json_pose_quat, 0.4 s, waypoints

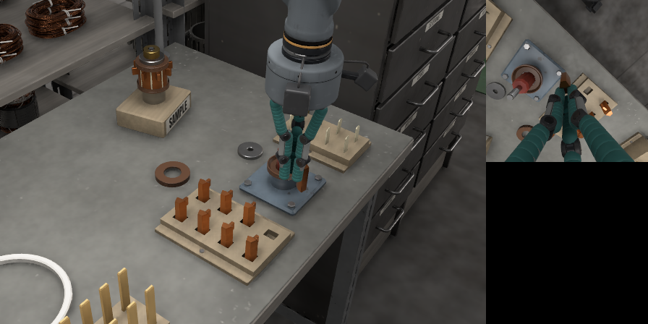R 523 176 101, 0 1 -100, -98 20 0, 6. Camera 247 849 689, 37 -69 -62, -86 -50 4
{"arm": {"position": [0.523, 0.176, 0.101], "rotation": [0.002, -0.632, 0.775, 0.003], "gripper": 0.006}}

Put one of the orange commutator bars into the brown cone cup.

{"arm": {"position": [0.524, 0.162, 0.100], "rotation": [0.001, -0.898, 0.440, 0.003], "gripper": 0.000}}
